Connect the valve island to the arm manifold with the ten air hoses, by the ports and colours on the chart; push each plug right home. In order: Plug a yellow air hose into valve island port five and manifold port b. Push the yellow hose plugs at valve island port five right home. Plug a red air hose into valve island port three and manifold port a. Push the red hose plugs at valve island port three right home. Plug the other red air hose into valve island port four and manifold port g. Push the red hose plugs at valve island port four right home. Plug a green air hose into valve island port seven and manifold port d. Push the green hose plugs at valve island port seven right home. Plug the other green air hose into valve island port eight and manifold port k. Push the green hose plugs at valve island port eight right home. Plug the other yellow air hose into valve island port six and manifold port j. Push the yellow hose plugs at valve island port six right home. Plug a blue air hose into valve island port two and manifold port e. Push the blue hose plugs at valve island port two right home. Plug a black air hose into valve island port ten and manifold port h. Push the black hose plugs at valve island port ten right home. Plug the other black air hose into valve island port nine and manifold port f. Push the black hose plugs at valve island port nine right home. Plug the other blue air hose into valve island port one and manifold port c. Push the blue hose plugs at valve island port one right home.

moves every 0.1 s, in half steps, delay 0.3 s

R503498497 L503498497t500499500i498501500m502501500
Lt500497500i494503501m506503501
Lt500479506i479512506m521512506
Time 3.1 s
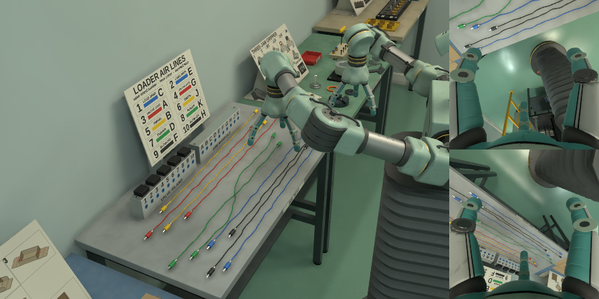C532 R597706642500600500468500405142t500418647i571541647m429541647e623671702 L527702586500600500532500595142t500582647i571459647m429459647e551657522

Lt500469507i479512505m521512505
Lt500469506i479512504m521512504
Lt500465500i479512501m521512501
Lt500463493i479512499m521512499
Lt500463489i479512498m521512498
Lt500465483i480512496m520512496
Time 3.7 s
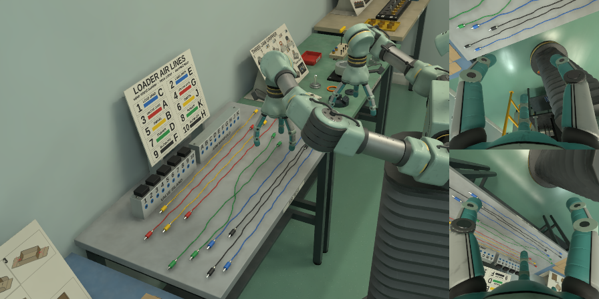C532 R597706642500600500468500405142t500418647i571541647m429541647e623671702 L527702586500600500532500595090t500550654i547472652m453472652e551657521

Lt500469478i485509495m515509495
Lt500472475
Lt500478478
Lt500483481
Lt500489483
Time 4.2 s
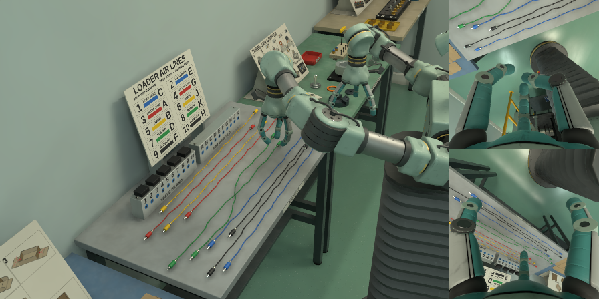C532 R597706642500600500468500405142t500418647i571541647m429541647e623671702 L527702586500600500532500595017t500494632i519489648m481489648e551657521

Lt500494487
hold
Lt500500495
Lt500500498
L504496498
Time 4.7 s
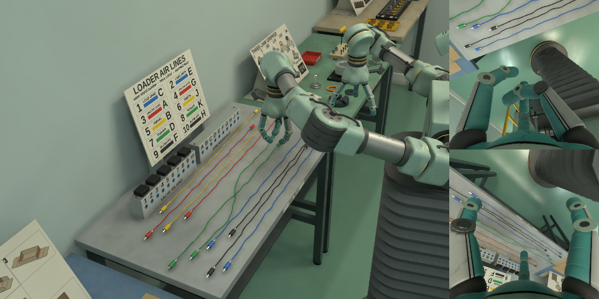C532 R597706642500600500468500405142t500418647i571541647m429541647e623671702 L527702586500600500532500595028t500472605i517490646m483490646e551657521

L505496497
Lt500500501
hold
Lt500500501
hold
hold
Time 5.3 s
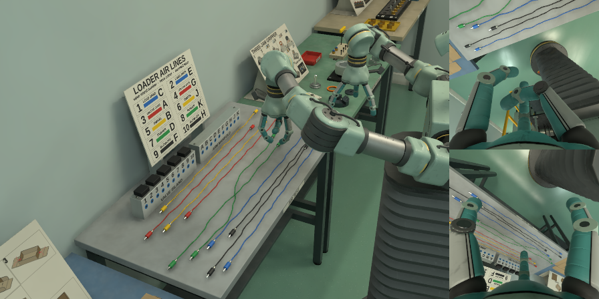C532 R597706642500600500468500405142t500418647i571541647m429541647e623671702 L527702586500600500532500595029t500472601i517490646m483490646e551657521

Rt500502499i498499499m502499499
Rt500510503i488493504m512493504
Rt500531508i479488506m521488506
Rt500531507i479488505m521488505
Rt500533503i479488503m521488503
Rt500537496i479488501m521488501
Rt500537491i479488499m521488499
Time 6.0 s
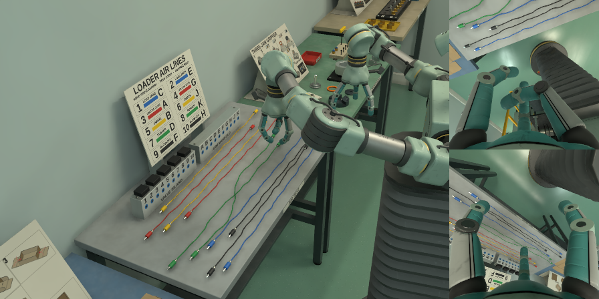C532 R597706642500600500468500405104t500443653i554531652m446531652e623671702 L527701586500600500532500595029t500472602i517490646m483490646e551657521

Rt500536485i479488497m521488497
Rt500533480i483490496m517490496
Rt500529476i487493495m513493495
Rt500524476
Rt500519479i496498498m504498498
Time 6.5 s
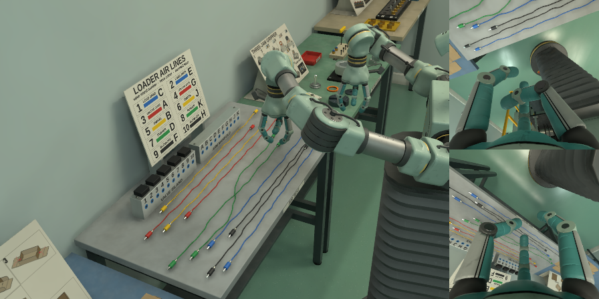C532 R597706642500600500468500405023t500497639i524514650m476514650e623671702 L527701586500600500532500595029t500472602i517490646m483490646e551657521

Rt500514483
Rt500508486
Rt500503490
hold
R504496498t500499496
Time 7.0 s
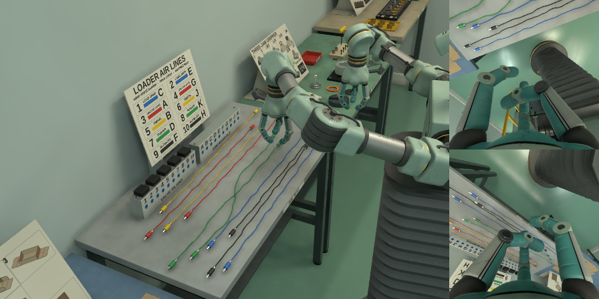C532 R597706642500600500468500405027t500526610i517510647m483510647e623671702 L527701586500600500532500595029t500471602i517490646m483490646e551657521

Rt500499496
hold
R503496497
hold
hold
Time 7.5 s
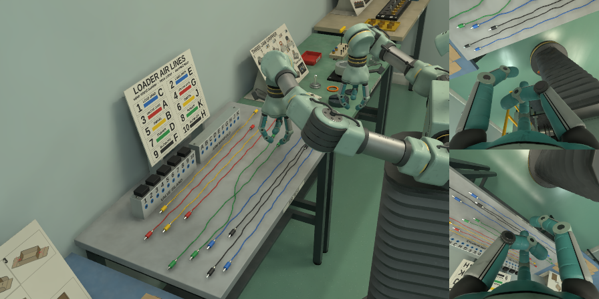C532 R597706642500600500468500405028t500527599i517510647m483510647e623671702 L527701586500600500532500595029t500472602i517490646m483490646e551657521

Rt500500501 B502500499
B507500497
R501498498t500501502 B515501494
Rt500501502 B524501491
Rt500501502 B532502487
B538502484
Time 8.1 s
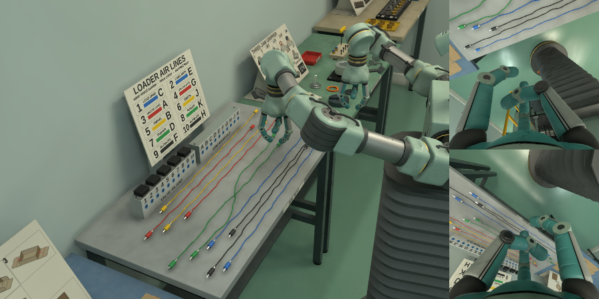C532 R597706643500600500467500406028t500527600i517510647m483510647e622671703 L526701587500600500533500595029t500472602i517490646m483490646e550657522

Rt500500501 B544502482
L504496498 B549502481
B552502480
B553502478
B553502478
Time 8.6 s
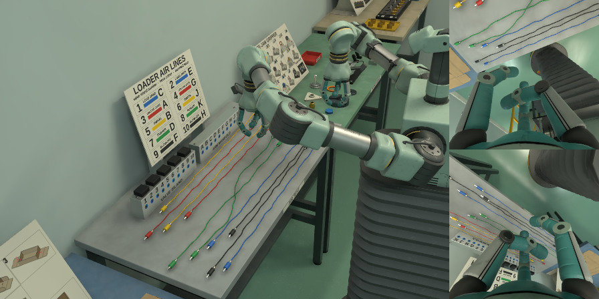C532 R582706651500600500462500407028t500528602i517510647m483510647e613671709 L508702599500600500537500593029t500471602i517490646m483490646e532657532

B552502479
B549502480
B546502482
B541502484
B534502486
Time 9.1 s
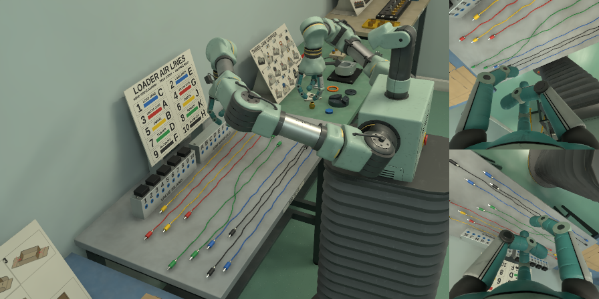C532 R561706667500600500455500411028t500528603i517510647m483510647e595671723 L483702621500600500545500589029t500471602i517490646m483490646e499657553

B526501489
B519501492
B511501496
hold
hold
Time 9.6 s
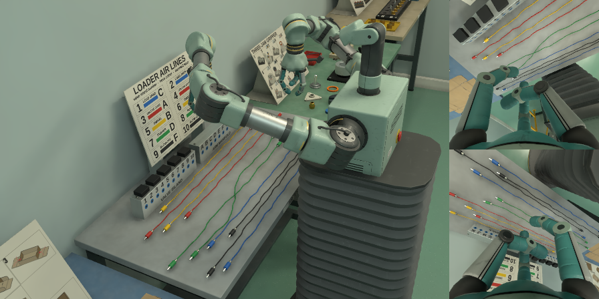C532 R550706676500600500451500413028t500528602i517510647m483510647e586671730 L470702634500600500549500587029t500472602i517490646m483490646e482657565

hold
hold
hold
hold
hold
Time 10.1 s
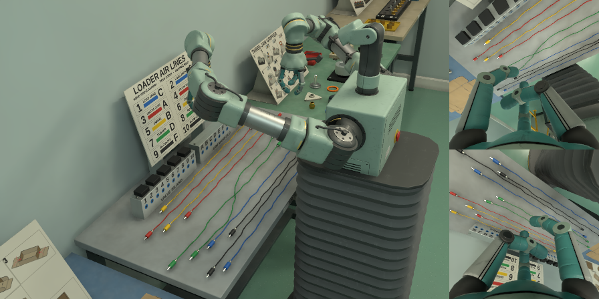C532 R550706676500600500451500413028t500528602i517510647m483510647e586671731 L470701634500600500549500587029t500472602i517490646m483490646e481657566

hold
hold
hold
hold
hold
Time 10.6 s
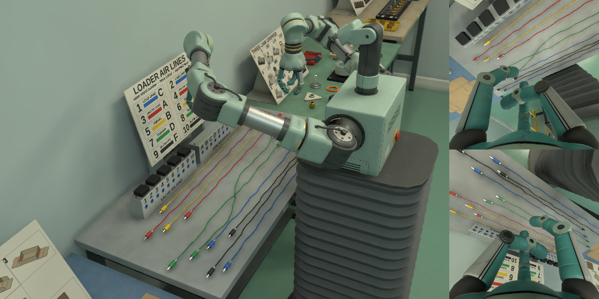C532 R549706676500600500451500413028t500528602i517510647m483510647e586671731 L470701634500600500549500587029t500471602i517490646m483490646e481657566

hold
hold
R501498498501498498500 L501498496503490500500
R499504507504498498500 L498504496504478498500
R489520532507494498500 L486520491507458498500
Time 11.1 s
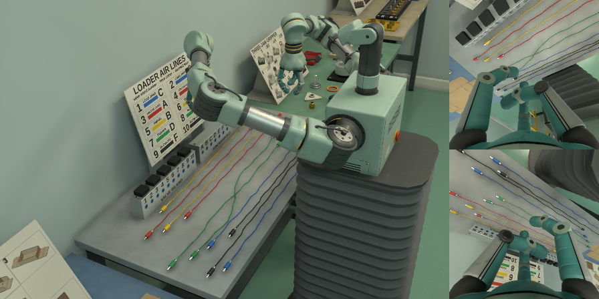C532 R549706676500600500451500413028t500528603i517510647m483510647e586671731 L470701634500600500549500587029t500472602i517490646m483490646e481657566

R478538562509492495500 L473542486510440498500
R467556592512490494500 L461560481513426497500
R462566611513490493500 L456572478515418497500
R460572619515490494500 L453578475514416499500
R460574622515488494500 L452580474516414500500
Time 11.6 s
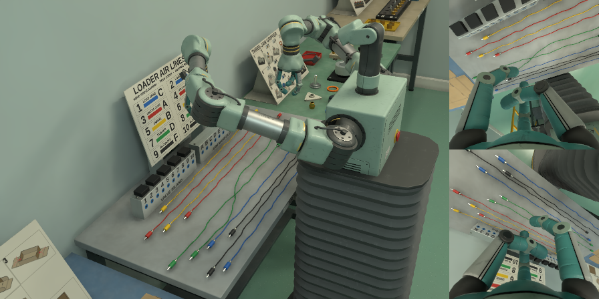C532 R547710684502600504454504411028t500528602i517510647m483510647e589671732 L467706633501600504525496597029t500472602i517490646m483490646e479663563

R460576622514488496500 L452580474516414503500
R459576624514488496500 L453582472515414504500
R459576624515488497500 L453582472513414506500e489582466
R461576625517488495500 L455582473512414507500e493582471
R461576625517488495500 L455582473514414509500
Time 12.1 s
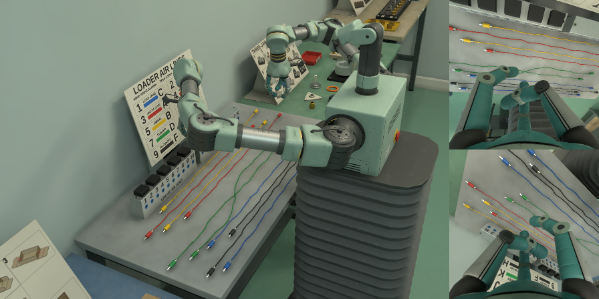C532 R539725707506599512461513409028t500528602i517510647m483510647e595676735 L457721629496599513470486594029t500472602i517490646m483490646e475678554

R459576624517488495500 L455580473512414510500
R459576624517488495500 L456580475511414512500
R457576623515488497500 L456580475510414513500
R457576623515488497500 L458582476507414513500
R457576623517488498500 L458582476506414515500
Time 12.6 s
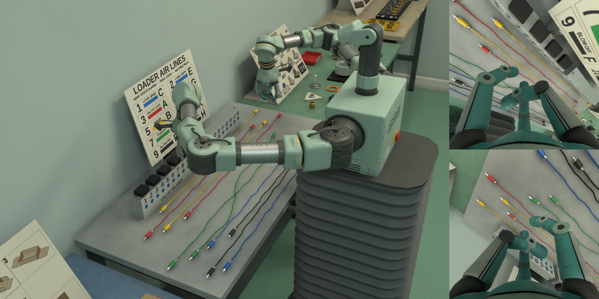C532 R532738728508598521467522408028t500528603i517510647m483510647e595680736 L449736625484597515430478567029t500471602i517490646m483490646e474689549

R457576623517488498500 L458582476504414514500e502532517
R457576623517488498500 L459582474503414515500e500512526
R459576621517488498500 L459582474502416517500e498498537
R461576618516490500500 L459580474500418516500e498496550
R470574604514490499500 L462578474499424514500e500504554
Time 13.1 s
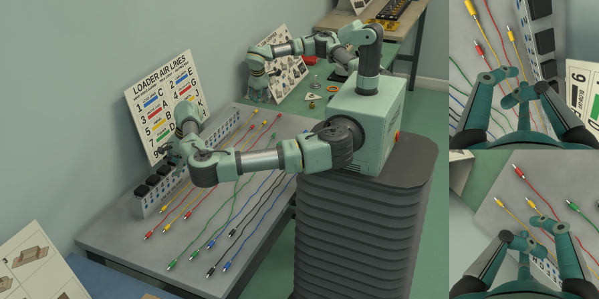C532 R523754755509595531476533409028t500528602i517510647m483510647e588689734 L439753620468595504406468514029t500472602i517490646m483490646e474700549

R478572588513492500500 L467574474498434512500e501510552
R490564564510492500500 L475566474498450509500e503514541
R499554540 L485556475499464507500e502514530
R504538521504496501500 L489538481499478504500e503516518
R505524509 L496524486e503516513
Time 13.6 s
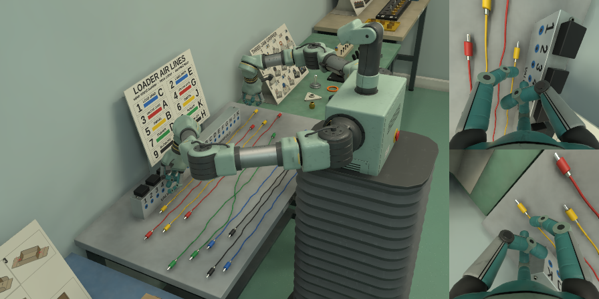C532 R517768775509592539482540410028t500528602i517510647m483510647e579699730 L431768615462592487413460471029t500472602i517490646m483490646e474700556

L499512492499494502500e501512514
L501504496
R501500498502500501500
hold
hold
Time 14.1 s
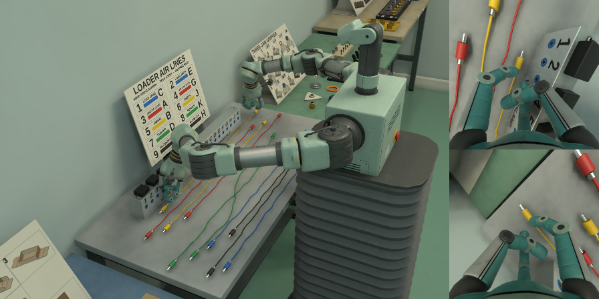C532 R518774778508591541484542411028t500528602i517510647m483510647e578703729 L430774613462591482417458463029t500471602i517490646m483490646e474702558

hold
hold
hold
hold
hold
R503494497
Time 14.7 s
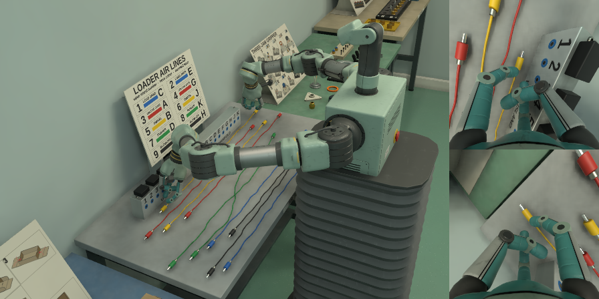C532 R518774778507591542483542411028t500528603i517510647m483510647e578703729 L430774613462591482418458462029t500471602i517490646m483490646e474702558

hold
hold
hold
hold
hold
R506504502500506500500 L488506480
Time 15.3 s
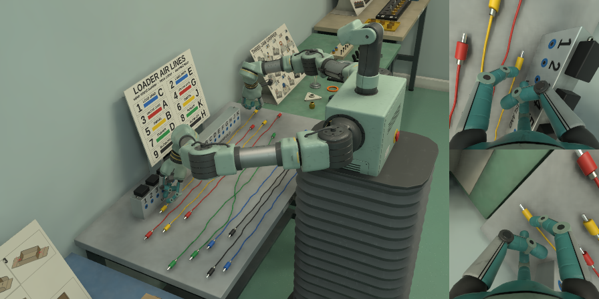C532 R518774778507591542483542411028t500528603i517510647m483510647e578703729 L430774613462591482417458462029t500472602i517490646m483490646e474702558

R511514509501512498500 L475514464502500501500
R512528510 L472528459
R511534506 L476534466
R507532501 L489534478
R506526499500502500500 L496526489
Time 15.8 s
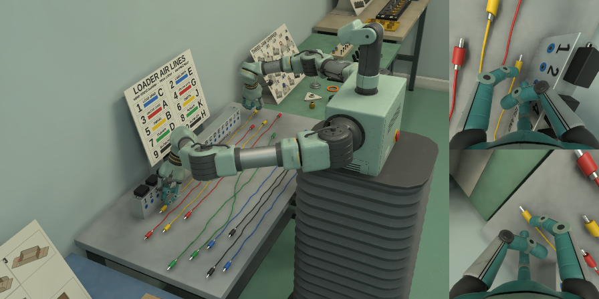C532 R518775779509591541481542411028t500528602i517510647m483510647e578703729 L428775610462591482418458462029t500472602i517490646m483490646e474703557

L508516491500494500500
L518506491500486500500
R503500497 L527500489500472500500e500494516
L531498487500458500500e499488527
L529496490500446500500m501499501
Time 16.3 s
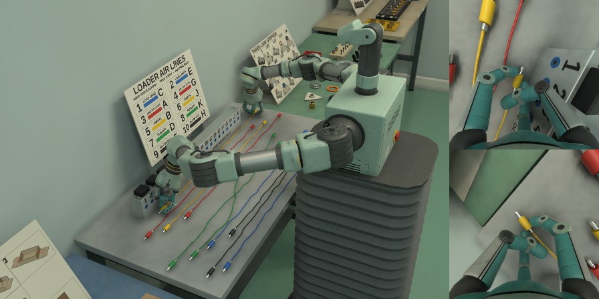C532 R519781780510591541479542412028t500528602i517510647m483510647e576707727 L426781607462591482418458460029t500472602i517490646m483491646e475707555

L525498495500440500500
L520498504500444500500
L515498510500454500500m500500499
L512498510500470500500
Ri500499500 L508498506
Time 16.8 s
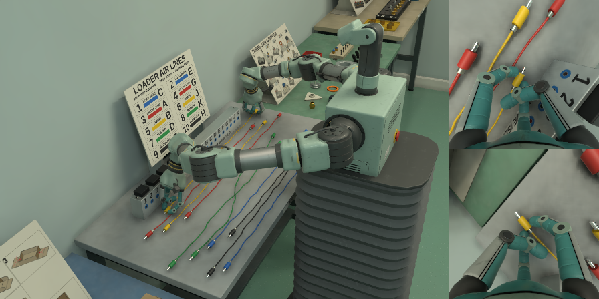C532 R519781780510591541478542412028t500528603i517510647m484510647e575708727 L431781605468591472433458439028t500471602i517491646m484490647e475705558

Ri500499499
Rm499500499
hold
Ri500501501m499500500
Ri500501501m500500501 Li494503501m506504501
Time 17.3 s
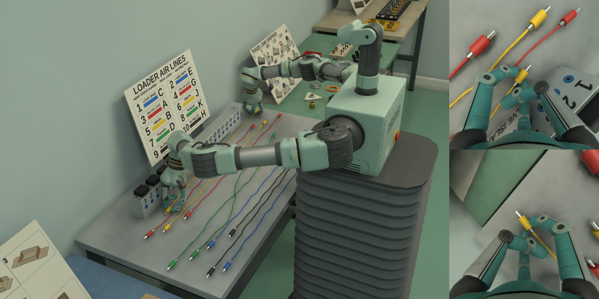C532 R519781780510591541479542412028t500528602i516509646m484510647e575708727 L432781606474591467444458429028t500472602i517491646m484490646e475705564

Li487507493m513508493
Li487507493m513508493
Rm501500500 Li487507492m513507492
Li485504492m515504492
Li484501492m516501492
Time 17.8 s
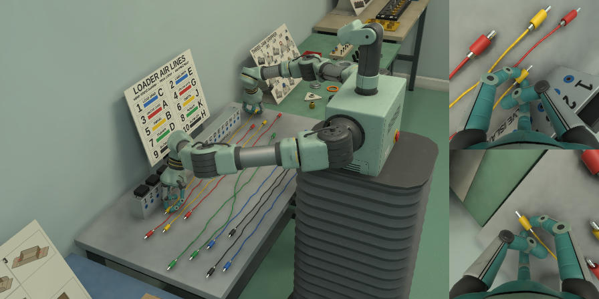C532 R519781780510591541479542412028t500528602i517510647m483509647e575708727 L432781606474591467444458429020t500472602i512496645m488496644e475705564

hold
Lt500501497
hold
hold
hold
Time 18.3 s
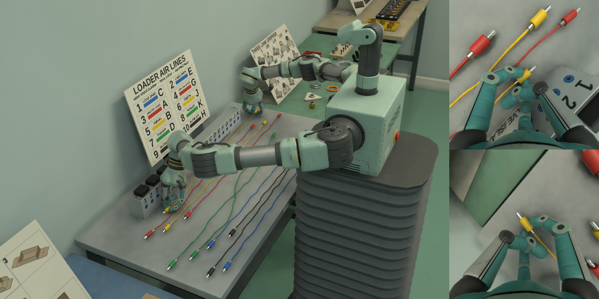C532 R519781780510591541478542412028t500528603i516510647m484509647e575708727 L432781606474591467444458429019t500472602i512497644m489497644e475705564

hold
hold
Ri493496500m506496501
Ri487492493m513492493
Ri487492493m513492493
Ri487493492m514493492
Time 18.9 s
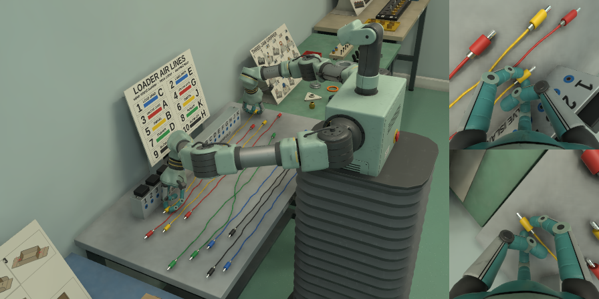C532 R519781780510591541479542412026t500528603i516509647m484509647e575708727 L432781606474591467444458429018t500473599i512497644m489497644e475705564

Ri485496492m515497492
Ri484499492m516499492
hold
Rt500500499
hold
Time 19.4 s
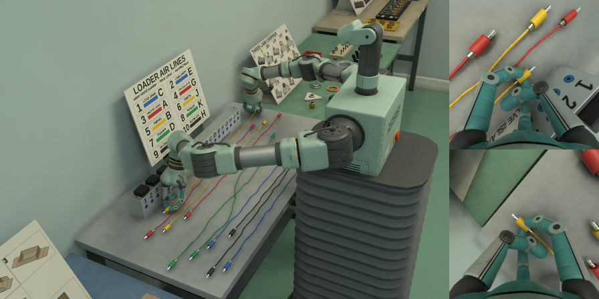C532 R519781780510591541479542412019t500528603i512502644m488503645e575708727 L432781607474591467444458429018t500473599i512497644m489496644e475705564

hold
R505474494 L505476497
R510450488 L514450496
R531414474 L533414488
R558390457 L557392477
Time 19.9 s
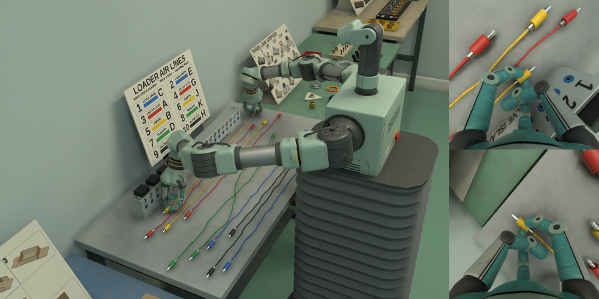C532 R519781780510591541479542412019t500528602i512503644m488504645e576707727 L432781607474591467444458429018t500473599i512497644m489496644e475705564

R592398438 L585400458
R620420425 L607422445
R645450414 L625452431
R660470408 L637472423
R669484403 L645484417
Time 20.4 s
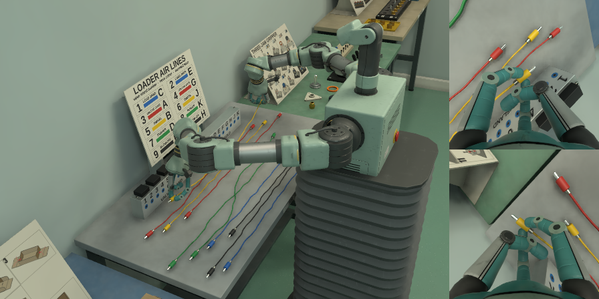C532 R530765773510590542479543412019t500528601i512503644m488504645e592695736 L443765602473591468444458429018t500473599i512497644m489496644e474694554

R674490399498500499500 L650490413
R675486395498498499500 L650486413498500499500
R669476390498494499500 L650478416500504497500
R618460389498482499500 L616460439500518497500
R538440392498466499500 L565442473500536497500
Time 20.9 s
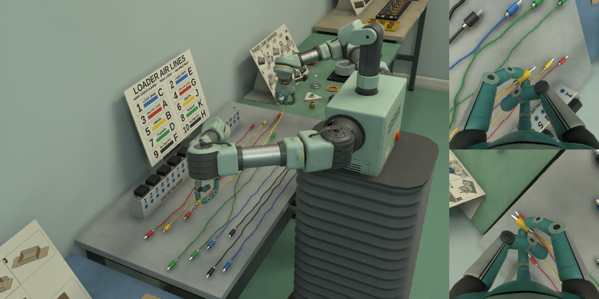C532 R560761755510590542479543412019t500528602i512503644m488504645e623692739 L469761588473591468444458429018t500473599i512497644m489496644e475691539

R455438399498452499500e455470505 L508438512500552497500
R395448404498440499500 L467452540500564497500
R364468408497434497500 L445470556501570496500
R351480408497432497500 L436482564503572497500
R347488407497432500500 L434490565503574497500
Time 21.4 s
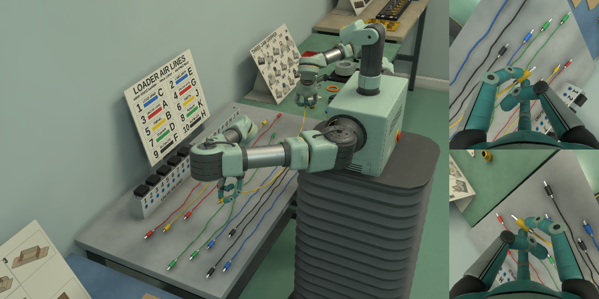C532 R567752736501591543498543410019t500528601i512503644m488504645e630689739 L481752583467591474429458443018t500473599i512497644m489496644e476684534

R345494405497432500500 L434494565501572498500
R346502404497432500500 L434500565501572498500
R343508404497432500500e357504469 L433506567501572498500
R343516401497434500500e362508463 L435514568501570498500
R343520401497436500500 L435522568501568498500
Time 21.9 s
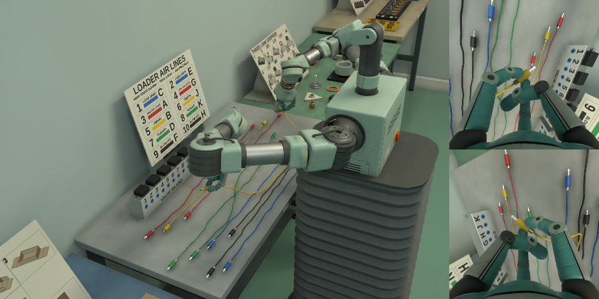C532 R541750721486591538533541415019t500528602i512503644m488504645e609686739 L470750595462592490411461478018t500473599i512497644m489496644e476682534

R347530397497440500500 L437532568501564498500
R348540395497442500500 L440540567501562498500e493530525
R351550395499446502500 L443550567501558498500
R353558396499448502500 L444558566501556498500
R365566409499454502500 L447566560501548498500
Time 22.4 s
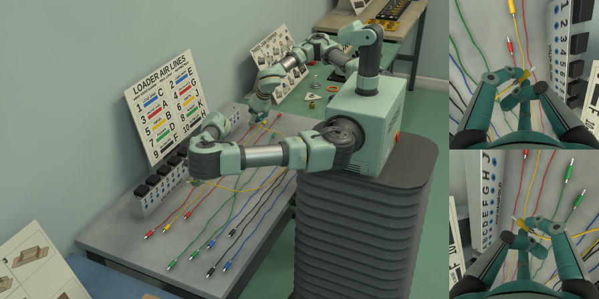C532 R507755701472592527568539438019t500528601i512503644m488504645e577689730 L456755610464593508410463522018t500473599i512497644m489496644e476687536

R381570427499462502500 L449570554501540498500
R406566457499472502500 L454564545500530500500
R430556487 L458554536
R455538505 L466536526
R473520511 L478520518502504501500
